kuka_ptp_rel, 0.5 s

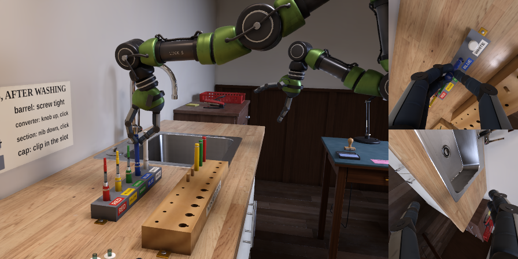R joints 20 -22 137 0 -109 2, 393 -339 201, 67 -27 -70, 64 -27 72, 126, tips 0 -75 146, 12 74 147, -12 74 147. L joints -3 49 37 14 -107 32, 718 180 145, 23 10 -97, -85 -45 -25, 0, tips 0 9 144, 12 -9 146, -12 -8 146. Torso joints 830. Base. Camera 306 1034 365, 27 -94 -20, -96 -28 2

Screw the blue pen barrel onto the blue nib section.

R: PTP_REL {A1 0.05, A2 0.06, A3 -0.07, A4 0.01, A5 -0.01, A6 -0.04}
L: PTP_REL {A1 -0.40, A2 -0.51, A3 0.98, A4 -25.02, A5 6.05, A6 -65.17}
